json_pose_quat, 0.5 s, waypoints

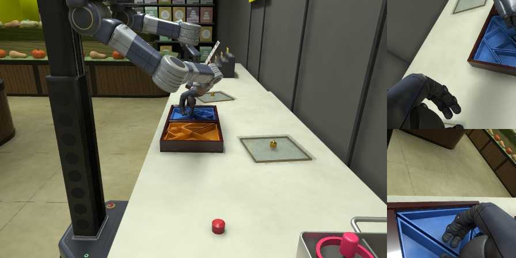R 368 81 48, -7 5 -100, -71 70 9, 15, tips 15 32 124, 24 62 125, 7 61 125, -10 41 65, -22 40 58. L 373 396 197, -7 5 -100, -82 57 9, 14, tips 15 -32 125, 24 -61 125, 6 -61 125, -10 -41 66, -21 -39 60. Base. Camera 426 -1132 445, -2 93 -36, 100 3 1
{"right": {"position": [0.368, 0.081, 0.048], "rotation": [0.024, 0.388, -0.920, -0.039], "gripper": 0.015, "thumb": [0.015, 0.032, 0.124], "index": [0.024, 0.062, 0.125], "middle": [0.007, 0.061, 0.125], "ring": [-0.010, 0.041, 0.065], "little": [-0.022, 0.040, 0.058]}, "left": {"position": [0.373, 0.396, 0.197], "rotation": [0.019, 0.461, -0.886, -0.038], "gripper": 0.014, "thumb": [0.015, -0.032, 0.125], "index": [0.024, -0.061, 0.125], "middle": [0.006, -0.061, 0.125], "ring": [-0.010, -0.041, 0.066], "little": [-0.021, -0.039, 0.060]}, "base": [0.000, 0.000, 0.000]}

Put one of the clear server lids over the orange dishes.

{"right": {"position": [0.375, 0.067, 0.075], "rotation": [0.019, 0.364, -0.930, -0.037], "middle": [0.006, 0.062, 0.125], "ring": [-0.010, 0.040, 0.066], "little": [-0.021, 0.039, 0.060]}, "left": {"rotation": [0.018, 0.461, -0.886, -0.039], "ring": [-0.010, -0.041, 0.065]}}
